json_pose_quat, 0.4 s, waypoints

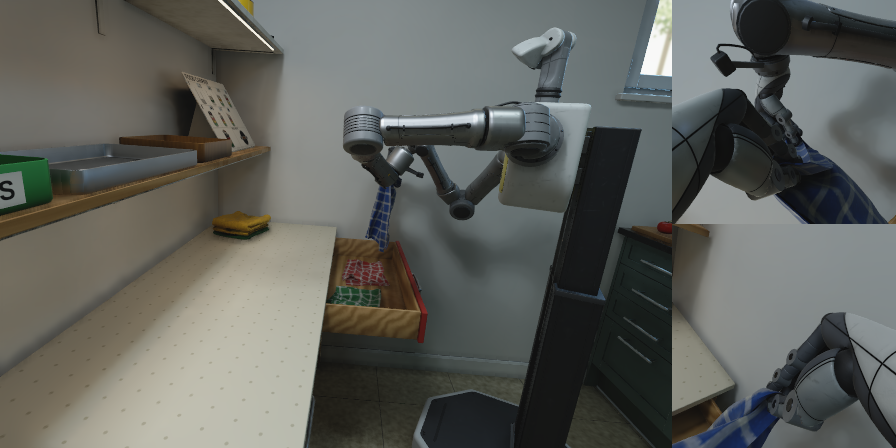R 603 -321 1129, 34 1 -94, 78 -56 28, 0, tips 16 36 134, 25 51 135, 7 53 136, -12 52 131. L 527 -172 1129, 39 -57 -72, -11 75 -65, 0, tips 17 -40 135, 26 -52 135, 7 -53 137, -11 -51 131. Base. Camera 95 1248 1313, 41 -87 -26, -89 -44 7
{"right": {"position": [0.603, -0.321, 1.129], "rotation": [0.079, 0.870, 0.462, 0.155], "gripper": 0.000, "thumb": [0.016, 0.036, 0.134], "index": [0.025, 0.051, 0.135], "middle": [0.007, 0.053, 0.136], "ring": [-0.012, 0.052, 0.131]}, "left": {"position": [0.527, -0.172, 1.129], "rotation": [0.167, -0.118, 0.920, -0.334], "gripper": 0.000, "thumb": [0.017, -0.040, 0.135], "index": [0.026, -0.052, 0.135], "middle": [0.007, -0.053, 0.137], "ring": [-0.011, -0.051, 0.131]}, "base": [0.000, 0.000, 0.000]}

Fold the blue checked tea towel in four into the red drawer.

{"right": {"position": [0.603, -0.317, 1.131], "rotation": [0.081, 0.870, 0.462, 0.153], "thumb": [0.017, 0.048, 0.130], "index": [0.023, 0.045, 0.132], "middle": [0.006, 0.047, 0.134]}, "left": {"position": [0.527, -0.167, 1.129], "rotation": [0.166, -0.118, 0.920, -0.336], "thumb": [0.019, -0.063, 0.126], "index": [0.022, -0.040, 0.130], "middle": [0.006, -0.044, 0.132], "ring": [-0.011, -0.052, 0.131]}, "base": [0.002, -0.008, -0.013]}
